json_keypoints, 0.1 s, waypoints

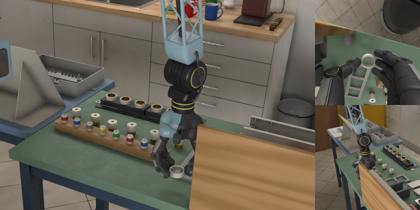R 527 -339 70, 0 -1 -100, -31 95 -1, 39, tips 0 -30 176, 30 26 177, 0 32 179, -30 25 177. Camera -410 -792 742, 79 45 -43, 51 -86 5
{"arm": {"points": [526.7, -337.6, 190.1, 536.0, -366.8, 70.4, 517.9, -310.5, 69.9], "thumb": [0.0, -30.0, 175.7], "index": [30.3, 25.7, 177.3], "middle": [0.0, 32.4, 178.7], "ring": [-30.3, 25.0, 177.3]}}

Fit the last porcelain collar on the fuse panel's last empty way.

{"arm": {"points": [549.4, -327.7, 205.8, 553.5, -350.8, 85.9, 545.1, -306.4, 85.6], "thumb": [0.0, -24.6, 174.7], "index": [30.3, 24.6, 177.3], "middle": [0.0, 22.6, 176.6], "ring": [-30.3, 23.5, 177.3]}}
